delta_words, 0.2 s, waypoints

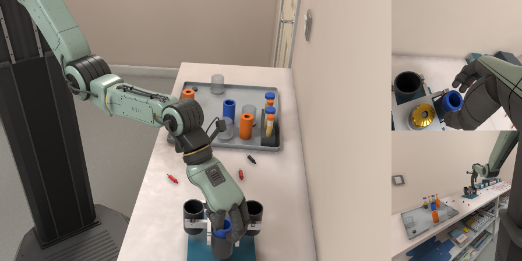R 65 736 665, 1 100 1, 59 0 -80, 55, tips 18 19 148, 31 93 149, 8 93 149, -13 49 74. Base. Camera 883, 0 58 81, 100 0 0

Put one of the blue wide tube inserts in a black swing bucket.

R left 1 up 16 tipaway 0 close 1t501501501i500500500m500499500r500500505 B500500500
